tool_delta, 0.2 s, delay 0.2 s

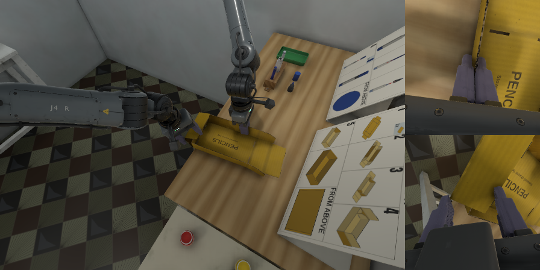R -62 580 371, 36 92 15, 87 -39 32, 58. L 140 616 413, 21 97 -13, -42 -3 -91, 5. Base. Camera 1445, -3 84 54, 100 4 0

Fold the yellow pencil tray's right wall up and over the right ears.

R496510508500509476499 L495503500499499502495 B500500500
